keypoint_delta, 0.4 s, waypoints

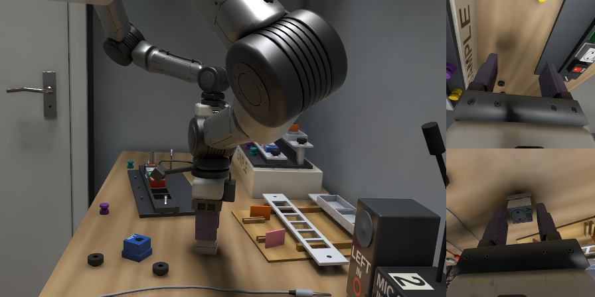R -12 316 757, 0 100 0, 6 0 100, 49. L -19 237 1201, 0 100 0, -96 0 -27, 69. Camera 362, 1 21 98, 100 -6 0

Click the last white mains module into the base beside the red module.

R500516500502501541497501461 L500500500
